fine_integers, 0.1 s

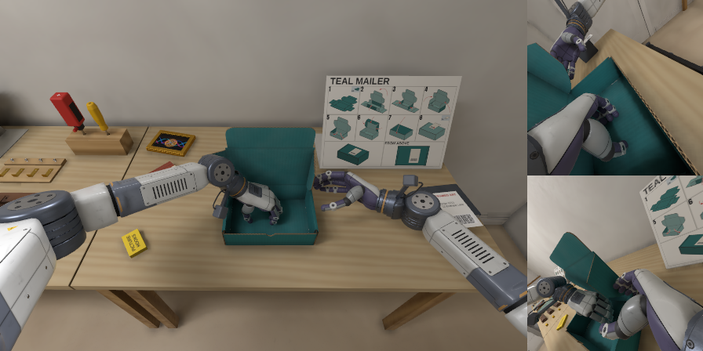R 536 -147 130, -13 96 -26, 99 14 0, 70, tips 15 4 124, 21 89 125, 4 89 126, -13 89 122, -27 90 109. L 528 8 17, 1 -1 -100, -1 100 -1, 46, tips 15 -16 124, 21 -78 125, 4 -77 125, -12 -76 121, -28 -79 109. Base. Head 0 48. Camera 126 0 652, 67 0 -74, 0 -100 0
53601,-14726,12980,-12820,-14739,-9840,6972,1499,402,12429,2055,8877,12539,386,8872,12582,-1259,8948,12154,-2679,8982,10894,52757,840,1741,-93,31346,-84,4641,1490,-1623,12426,2119,-7812,12549,412,-7717,12541,-1203,-7635,12144,-2752,-7896,10922,0,0,0,25,8384

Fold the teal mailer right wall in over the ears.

54392,-15625,12981,-12749,-14776,-9803,6887,1510,419,12399,2087,8814,12516,413,8877,12507,-1256,8950,12150,-2711,9154,10885,52548,1150,321,-57,31417,48,2755,1490,-2623,12326,2118,-7514,12548,412,-7535,12553,-1196,-7597,12149,-2743,-7828,10904,-1,12,3,28,8383
